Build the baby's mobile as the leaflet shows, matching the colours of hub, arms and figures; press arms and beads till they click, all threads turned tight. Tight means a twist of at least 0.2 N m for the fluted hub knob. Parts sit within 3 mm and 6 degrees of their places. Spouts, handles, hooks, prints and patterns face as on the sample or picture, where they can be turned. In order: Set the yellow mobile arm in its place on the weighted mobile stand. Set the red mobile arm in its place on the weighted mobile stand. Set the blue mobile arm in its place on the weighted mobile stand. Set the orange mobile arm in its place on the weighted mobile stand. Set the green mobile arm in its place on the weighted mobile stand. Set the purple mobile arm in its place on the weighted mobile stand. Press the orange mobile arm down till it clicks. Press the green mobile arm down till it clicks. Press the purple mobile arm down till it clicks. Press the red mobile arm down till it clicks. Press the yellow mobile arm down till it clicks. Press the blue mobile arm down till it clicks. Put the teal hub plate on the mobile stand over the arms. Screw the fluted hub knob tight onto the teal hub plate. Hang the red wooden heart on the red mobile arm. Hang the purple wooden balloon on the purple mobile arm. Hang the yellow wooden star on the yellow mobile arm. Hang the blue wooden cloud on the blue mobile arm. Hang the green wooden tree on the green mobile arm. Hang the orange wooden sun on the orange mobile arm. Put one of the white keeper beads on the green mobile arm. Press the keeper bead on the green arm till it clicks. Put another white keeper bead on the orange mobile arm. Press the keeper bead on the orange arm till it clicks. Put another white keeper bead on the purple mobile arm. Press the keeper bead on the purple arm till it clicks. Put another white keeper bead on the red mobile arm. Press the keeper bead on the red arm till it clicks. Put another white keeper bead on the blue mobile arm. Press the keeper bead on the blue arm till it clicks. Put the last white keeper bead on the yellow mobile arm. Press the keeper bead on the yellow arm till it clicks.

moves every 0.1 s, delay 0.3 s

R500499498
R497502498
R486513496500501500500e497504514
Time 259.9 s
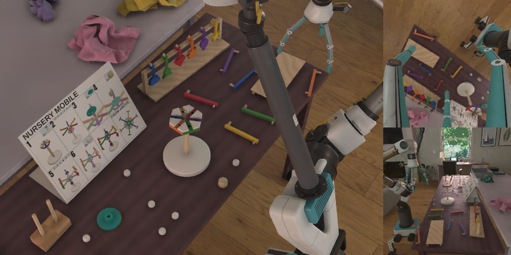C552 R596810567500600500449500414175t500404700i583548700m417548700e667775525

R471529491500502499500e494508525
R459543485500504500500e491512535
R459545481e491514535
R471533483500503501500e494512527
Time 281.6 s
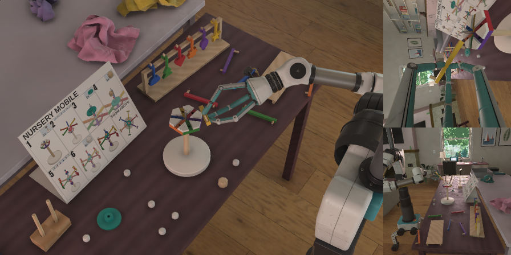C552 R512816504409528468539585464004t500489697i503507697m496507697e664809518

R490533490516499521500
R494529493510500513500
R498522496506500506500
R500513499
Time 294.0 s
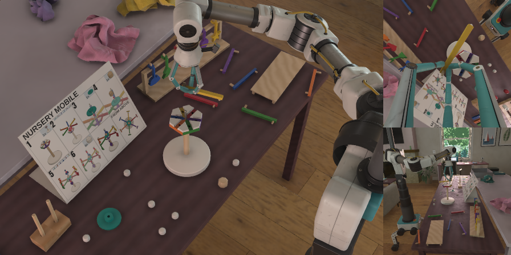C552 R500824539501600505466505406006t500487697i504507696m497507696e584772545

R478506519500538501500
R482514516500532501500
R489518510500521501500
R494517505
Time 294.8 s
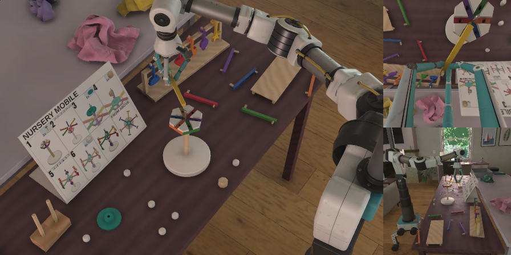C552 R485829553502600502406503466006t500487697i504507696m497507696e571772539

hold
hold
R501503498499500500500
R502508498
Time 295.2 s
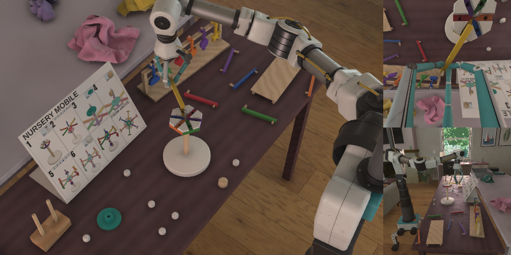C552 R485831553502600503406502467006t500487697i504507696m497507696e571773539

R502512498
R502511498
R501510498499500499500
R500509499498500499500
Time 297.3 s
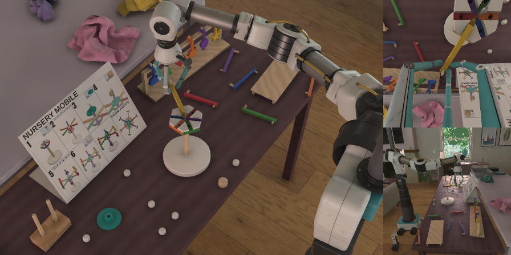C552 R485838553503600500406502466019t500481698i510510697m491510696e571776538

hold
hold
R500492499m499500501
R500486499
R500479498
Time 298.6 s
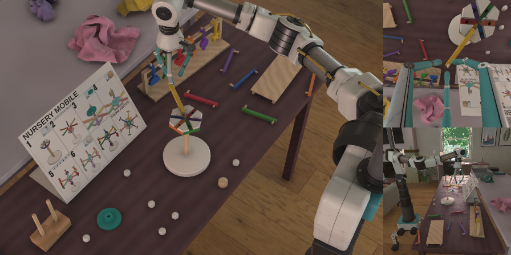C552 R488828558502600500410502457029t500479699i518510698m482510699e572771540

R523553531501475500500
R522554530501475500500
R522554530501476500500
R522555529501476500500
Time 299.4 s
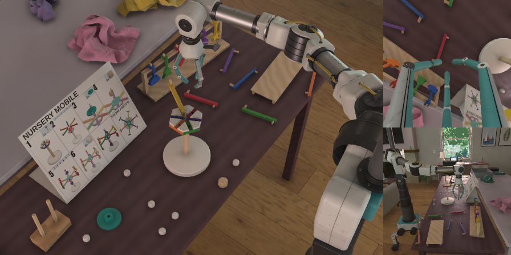C552 R504861581502600501447502415032t500477700i519511699m480511700e584781543

R504525502
R502514500
hold
R500500498
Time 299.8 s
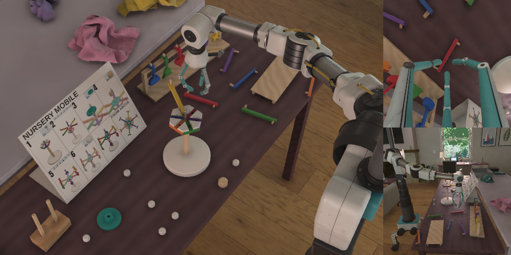C552 R508877586502600502458503409032t500477700i519511699m480511700e583786541

hold
hold
hold
hold
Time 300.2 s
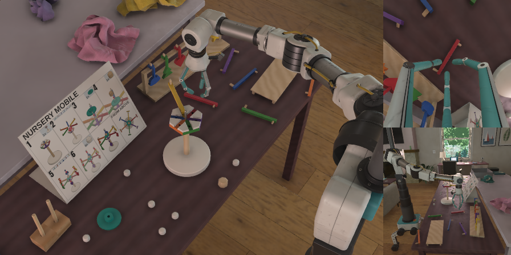C552 R508880586502600502459503409032t500477700i519511699m480511700e583788540

hold
R501497498
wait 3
R501505499499500501500
R502512499498500502500
R503520499497500502500
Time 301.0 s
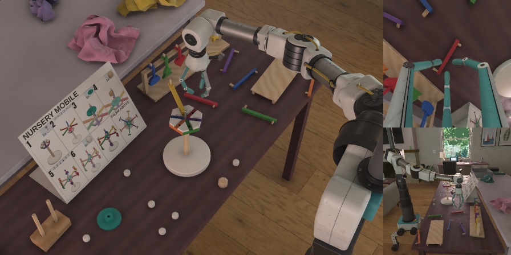C552 R508879586502600502458503409032t500477700i519511699m480511700e583788540

R503524500497500502500
R502523499
R501518499
R501510498
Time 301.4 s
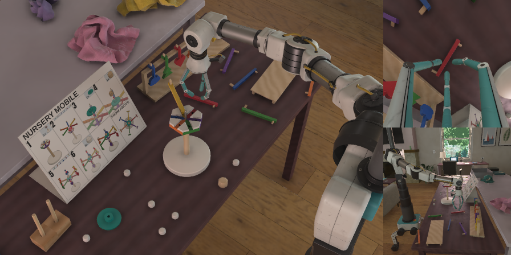C552 R508883586501600500458501409032t500477700i519511699m480511700e582789539

hold
hold
Rt500504500i498499500m503499500
Rt500509500i493496500m508496500
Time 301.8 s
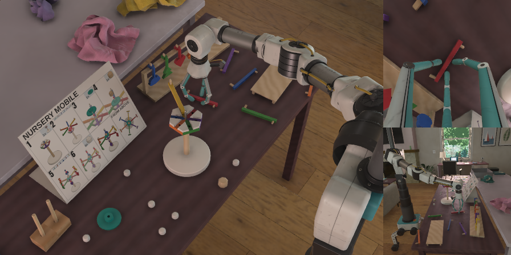C552 R508890586500600498458499409032t500477700i519511699m480511700e579792537

Rt500513500i490494500m511494500
Rt500506500i491495500m505497500
Rt500501500i501500500m505497500
Rt500515494i486491493m516490493
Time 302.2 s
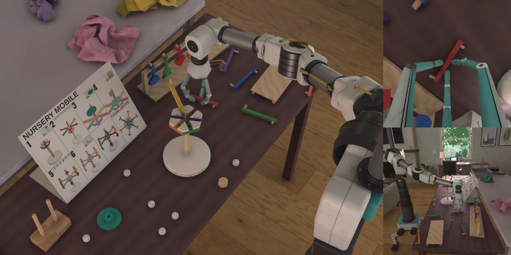C552 R508891586500600499459499409021t500484700i515509699m485509700e580792537

Rt500528487i471482484m531481483
Rt500536483i462476478m536476477
Rt500537482i467475479m531474479
Rt500537482i466473478m531471478
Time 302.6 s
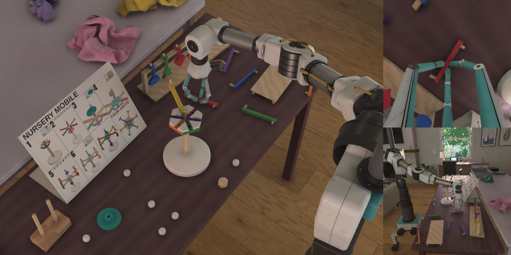C552 R508891586500600499459499409011t500487700i510507699m492507699e580792537

Ri466472477m531470477
Rt500536482
Ri467471477m531470477
hold
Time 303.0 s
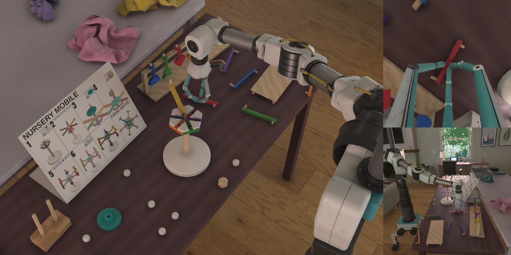C552 R508891586500600499459499409005t500489698i505507697m498507697e580792537

Ri468471478m530469477
hold
Rt500537482m529469478e496504496
hold
Ri469472479m528469479e496510494
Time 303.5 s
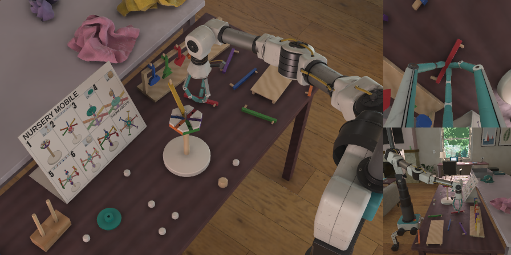C552 R508891586500600499459499409004t500489698i505506697m498506697e580792537

hold
Ri470471479m527469479e496511493
R501497499
R501491498i471471480m526468479e499507495
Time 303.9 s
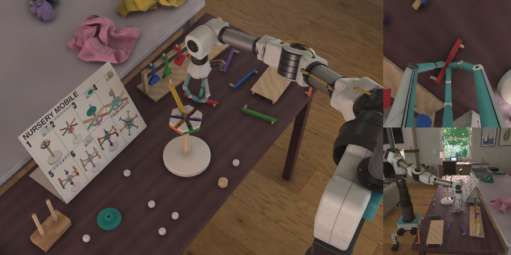C552 R508891586500600499459499409004t500488698i505506697m497506697e580794536

R501482498
R501470496500498501500
R503462494500496503500t500539481i472471480m525468480
R506457484498487509500
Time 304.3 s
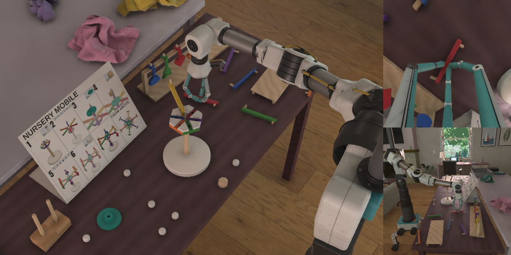C552 R508889586500600499459499409004t500488698i505505697m497505697e580797535

R511455471497477516500i473471481m524468480
R515454461497469521500
R517454455498466524500i474471481m523467480
R516454453500465526500
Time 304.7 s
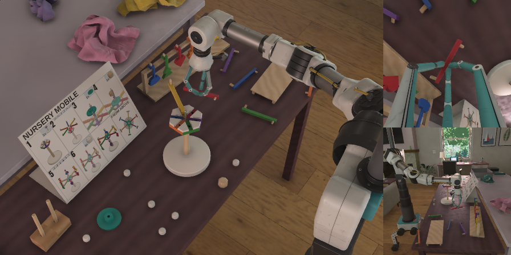C552 R509878583494600498467496406004t500488698i505505697m497505697e588797537

R515455453501465528500i475471482m522467481
R515455453504466529500
R515456453506467530500e567494492
R515456453509468530500i476470482m521467481e565492489
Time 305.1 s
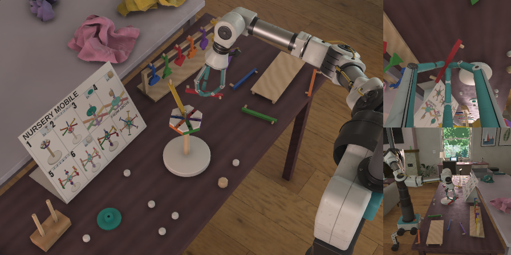C552 R512863568469595490507492401004t500487698i505505697m497505697e614799541

R514457453511470531500e560497484
R514457453513472532500i477470483m520467482e555505478
R513458453514473532500e551511473
R513459453516475533500e546521466
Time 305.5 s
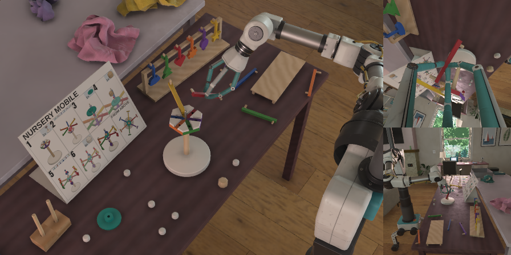C552 R515847552444581481544509411004t500487699i505504697m497505697e638797539

R513460454518478534500i478469482e538535457
R511465454520481534500
R506471454522483535500
R498481453523485535500
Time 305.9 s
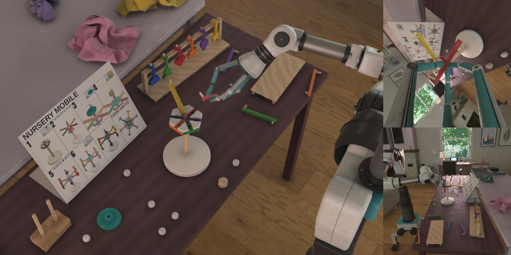C552 R518832536425560473559544432004t500487699i504504697m496504697e655799531

R489492451524487535500
R479504450524490536500t500541480m519468483
R472513450525492535500
R471522455522495532500
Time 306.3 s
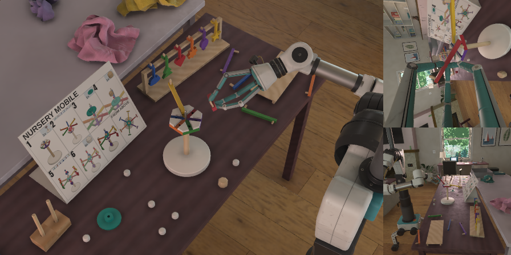C552 R518821520411534469545580459004t500486699i505504697m497504697e663816513

R475528462519497526500
R484528474512499517500
R492523485507500509500
R497515494
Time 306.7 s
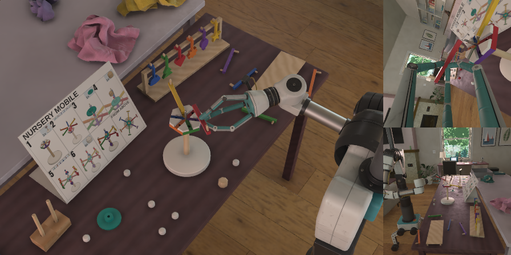C552 R509824505406507467512598487004t500486699i504504697m496504697e653838487

hold
R500503499
hold
hold
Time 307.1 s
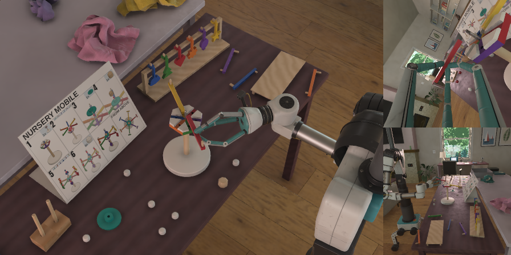C552 R506831500406499467501600495004t500486699i504504697m496504697e646845472

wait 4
R500499500
hold
hold
hold
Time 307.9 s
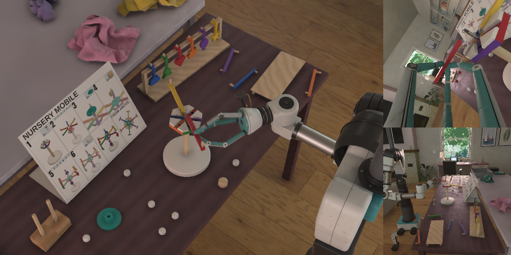C552 R506832500406499466501600495004t500486699i504504697m496504697e646846472

R501506498
R501512498
R501514499
R501511499
R501508499
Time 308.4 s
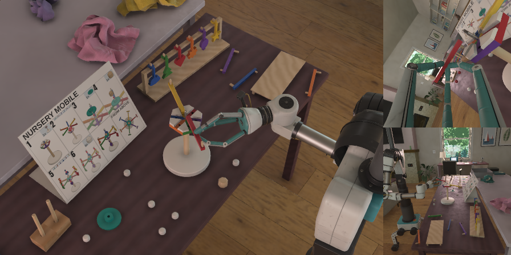C552 R506833500406499467501600495004t500486699i504504697m496504697e646846472

R501507499
R500507499501500500500
R500509499502500500500
Rt500542479i479469483m519469484
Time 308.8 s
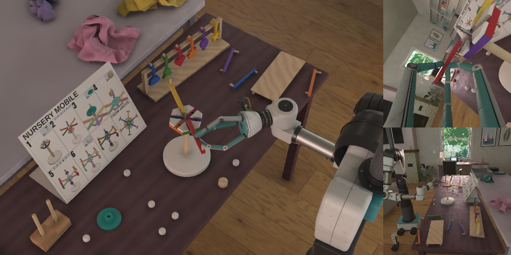C552 R506837500406499466501600495004t500486699i504504697m496504697e646846470

hold
hold
hold
Rt500522491i487487493m512487493
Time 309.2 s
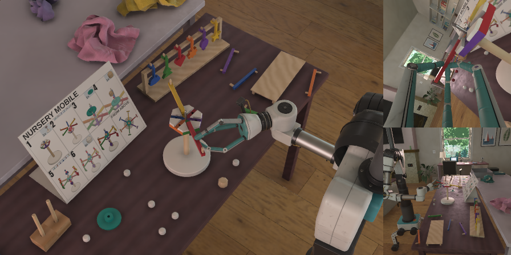C552 R506840500406500466501600496004t500486699i504504697m496504697e645846470

Rt500499500i499500500m500500501
Ri501500500m499500500
Rt500499500i501500500m499500500
Rt500499499i502500499m498500499
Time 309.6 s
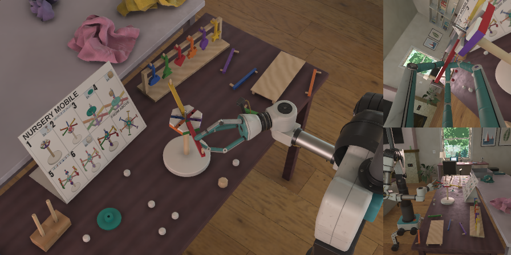C552 R506840500406500466501600497004t500486698i505504697m496505697e645846470

Rt500498500i502501500m498501500
Rt500491500i512506500m487506500
Rt500490501i513507502m485507502
Rt500494501i511505502
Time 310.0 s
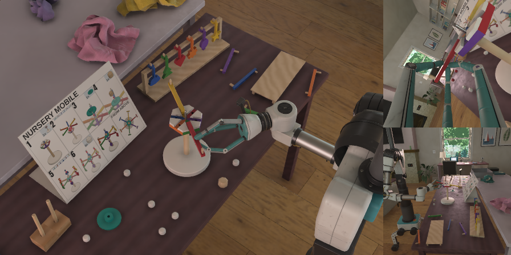C552 R506840500406500466501600497010t500483698i507505697m494506698e645846470

Rt500500501m495502501
Rt500502500
hold
hold
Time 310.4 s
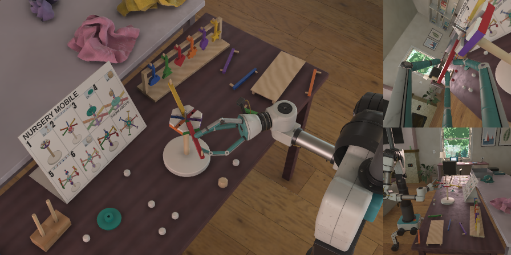C552 R506840500406500466501600497036t500474700i520512699m480513699e645846470

R501502499
R503505500
R509504502
R516501505
R522499507
R524498507501500499500t500498500i502501500m498501500
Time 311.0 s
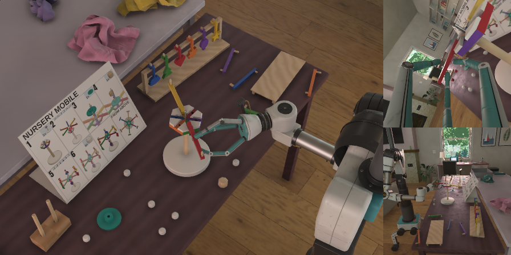C552 R506841500406500466501600497035t500476699i521512699m480513699e645846469

R522494507503500494500
R519489505506500487500m498500500e529482524
R510479502511501477500
R500471498515502469500
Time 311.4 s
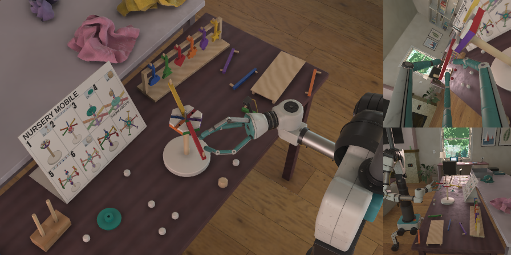C552 R513842503406500467501600497036t500475699i521512699m479513699e649845469

R492466493518502464500e514436614
R489466491518502464500e485432620
R488471493516503467500e462440604
R490477495514504472500e448454579
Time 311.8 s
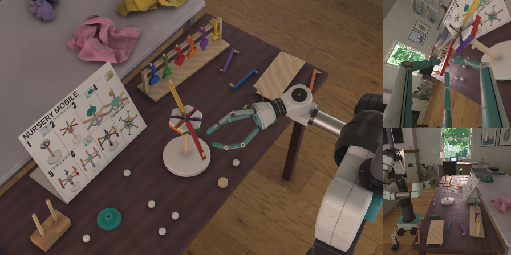C552 R517838504408525468524597507039t500474699i523513699m477513699e660836484

R491481497512504475500e438471556
R491482496511503477500e430481542
R489482495511502478500
R488482494511502478500
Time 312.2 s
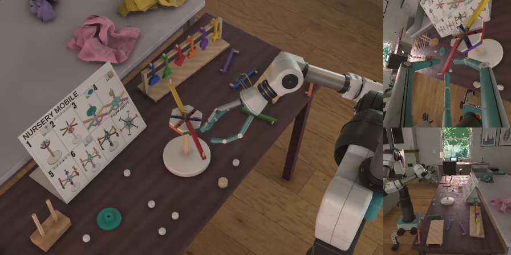C552 R514831502425563479559577523040t500474699i523513699m477513699e651816521

R487483493511502478500
R487483492511501477500
R487483492511501477500
R487483492511501477500e421469503
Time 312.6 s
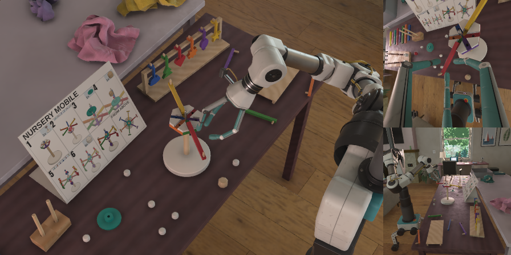C552 R512827502444583490578556529040t500474699i523513699m477513699e625810534

R487487492512501477500e432451508
R486499494512501477500e443441509
R487511497511502479500e457443508
R491518500508502486500e477460506
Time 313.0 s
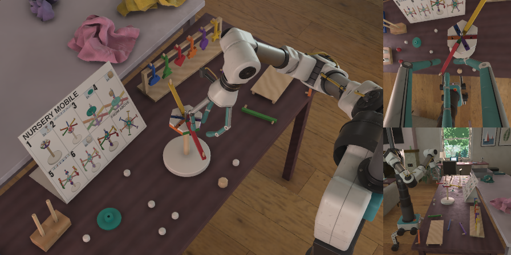C552 R509824501465594500588533533040t500474699i523513699m477513699e595804536

R496518501504501493500e494476506
R500511501e503489505
R501505500
hold
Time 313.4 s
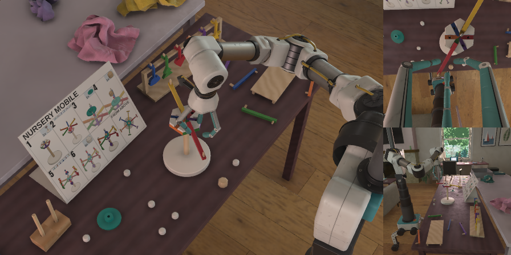C552 R506825500493599514594502534040t500474699i523513699m477513699e578786539

hold
hold
R500506499500499501500e507496504
R500513500500498501500e510492506
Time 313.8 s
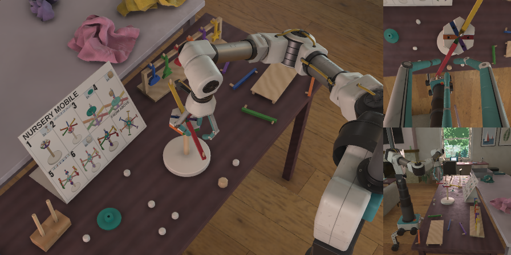C552 R506828501495599515594500534040t500474699i523513699m477513699e578783540

R500520502500498501500e513490508
R500523502500498501500e512492507
R500522502e510496505
R499518501
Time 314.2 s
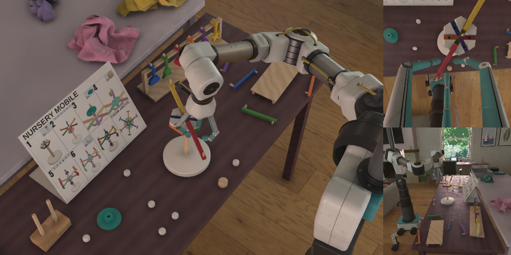C552 R506831501494599515594501535040t500474699i523513699m477513699e579782541

R500511500
hold
hold
R500499499t500503500i498499500m502499500
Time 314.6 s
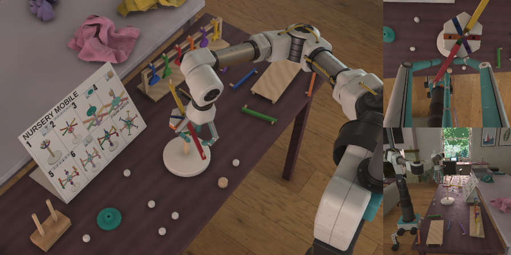C552 R505839502493599515593501536040t500474699i523513699m477513699e582780542

Rt500508500i493496500m507496500
Rt500512500i490494500m510494500
Rt500512500i490494500m510494500
Rt500504499i495497499m505497499
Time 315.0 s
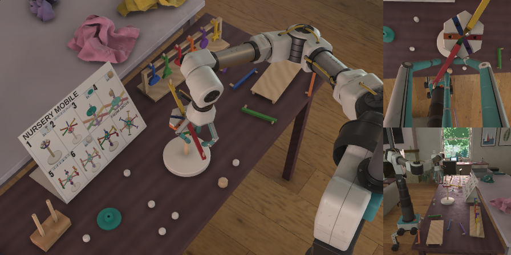C552 R505840502493599515593501536037t500475699i522512699m478512699e582780542

Rt500515494i481489492m519489492
Rt500528487i466479481m534480481
Rt500536482i461475475m539475475
Rt500535483m534476477
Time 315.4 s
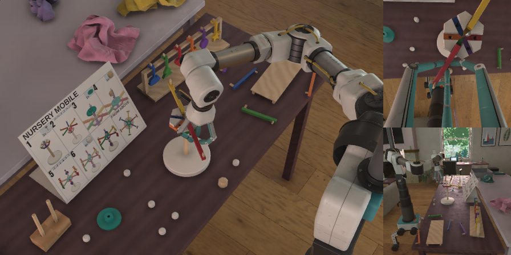C552 R505839502493599515593501536017t500485700i513508700m487508700e582780542

Rt500536483i465475477m535475477
Rt500535484
hold
hold
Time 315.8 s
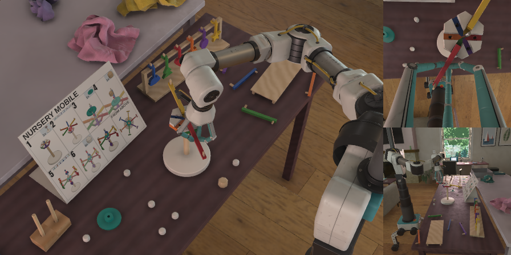C552 R505839502493599515593501536006t500488698i504507696m496507696e582780542

R501491499
R501482499500499500500
R501471501500492499500e501477506
R501465504500483497500e500470506
R500463509500472494500e504469508
R501465512500464492500e506473507
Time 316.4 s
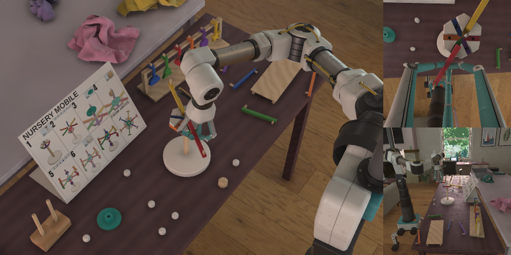C552 R505837502493599515593501536006t500488698i504507696m496507696e582779542

R501468515500460492500e508469507
R502472518500458492500e509472506
R502476521499458493500e512478506
R503482524499457493500
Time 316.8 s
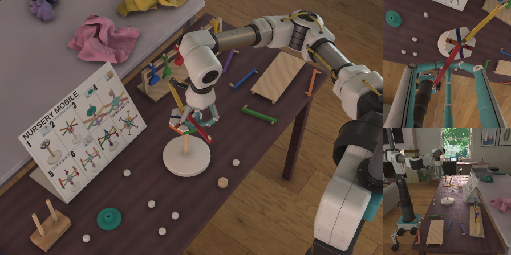C552 R506825506495599512576496565006t500488698i504507696m496507696e582770544

R503488528498457493500
R503493531498457493500
R503496532498457494500
R504498533498457495500
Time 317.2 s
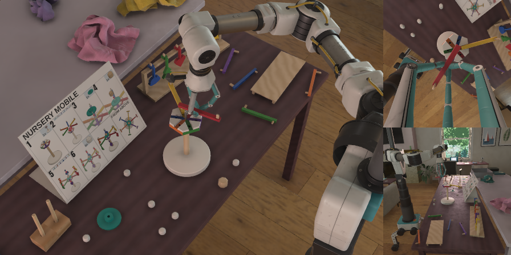C552 R507817513498600510535492593006t500488698i504507696m496507696e585761546

R504500533498457495500
R504504532498457495500
R503510530497457495500
R502517527497458496500
